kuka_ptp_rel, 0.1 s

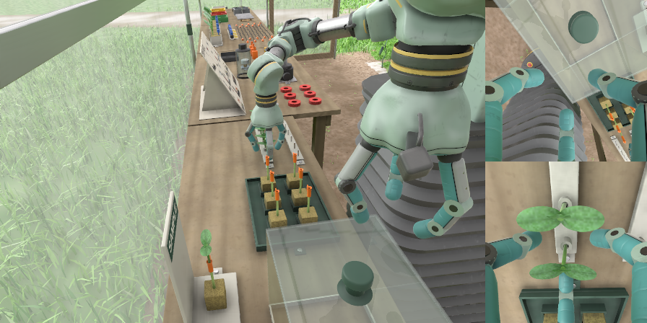R joints 70 51 -87 119 -139 103 67, 413 -234 43, 0 0 -100, -86 51 0, 58, tips 0 -37 146, 32 18 147, -32 18 147. L joints 138 68 -121 127 -105 111 20, 346 334 289, 0 0 -100, 100 1 0, 54, tips 0 35 147, 30 -18 147, -31 -17 147. Torso joints 394. Base. Camera 520 596 539, -3 -84 -54, -99 8 -7

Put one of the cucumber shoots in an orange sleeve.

R: GRIP(50.6)
R: SET_thumb({thumb_x 0.0, thumb_y 2.1, thumb_z 0.0})
R: SET_index({index_x -2.1, index_y -1.0, index_z 0.0})
R: SET_middle({middle_x 2.6, middle_y -1.6, middle_z 0.0})
L: GRIP(54.3)
